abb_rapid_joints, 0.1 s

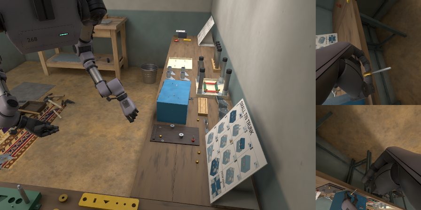R joints -56 2 122 59 -65 99, 94 -85 929, 43 90 -4, -26 8 -96, 0, tips 9 45 121, 20 47 125, 5 43 69, -12 41 60, -27 38 55. L joints -48 -1 107 -28 -24 -12, 163 322 853, 4 50 -86, -92 35 16, 1, tips 16 -35 108, 22 -56 109, 5 -45 63, -12 -43 56, -28 -40 50. Torso joints 637. Base. Camera 1065 -195 1623, -66 51 -55, 61 79 0
T_ROB_R: MoveAbsJ [-55.6,1.7,122.2,59.2,-64.8,98.7], vmax, fine, tool0;
T_ROB_R: g_MoveTo 0.0;
T_ROB_R: Set_thumb [8.9,45.4,121.5];
T_ROB_R: Set_index [20.4,47.3,124.6];
T_ROB_R: Set_middle [5.0,43.5,68.6];
T_ROB_R: Set_ring [-11.5,41.2,60.2];
T_ROB_R: Set_little [-27.3,38.4,55.2];
T_ROB_L: MoveAbsJ [-48.4,-1.1,107.0,-27.5,-24.3,-12.2], vmax, fine, tool0;
T_ROB_L: g_MoveTo 0.7;
T_ROB_L: Set_thumb [15.7,-34.6,108.0];
T_ROB_L: Set_index [21.7,-55.8,109.4];
T_ROB_L: Set_middle [5.0,-44.9,63.0];
T_ROB_L: Set_ring [-11.8,-42.9,55.5];
T_ROB_L: Set_little [-27.7,-40.0,50.4];
Set_torso [637.0];
Set_base [0.0,0.0,0.0];

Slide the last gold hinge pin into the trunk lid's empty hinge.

T_ROB_R: Set_thumb [10.6,46.4,121.4];
T_ROB_R: Set_index [20.3,47.1,124.8];
T_ROB_R: Set_middle [5.0,43.5,69.3];
T_ROB_R: Set_ring [-11.5,41.3,60.1];
T_ROB_R: Set_little [-27.3,38.4,55.1];
T_ROB_L: MoveAbsJ [-48.3,-1.1,106.3,-34.3,-25.3,-19.0], vmax, fine, tool0;
T_ROB_L: g_MoveTo 0.0;
T_ROB_L: Set_thumb [16.8,-39.1,106.6];
T_ROB_L: Set_index [21.7,-50.9,106.8];
T_ROB_L: Set_ring [-11.6,-42.1,56.3];
T_ROB_L: Set_little [-27.5,-40.0,50.4];
